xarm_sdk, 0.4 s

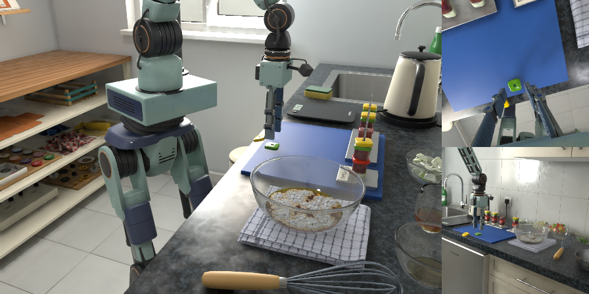R 364 124 72, 0 0 -100, 39 -92 0, 48. Base. Camera 966 -628 442, -67 62 -41, 68 73 0
arm.set_servo_cartesian([363.9, 124.2, 71.6, -179.8, -0.2, 23.0])
arm.set_gripper_position(298)
base.move(0.0, 0.0, 0.0)

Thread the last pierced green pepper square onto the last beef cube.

arm.set_servo_cartesian([362.7, 125.3, 43.2, -179.8, -0.2, 22.5])
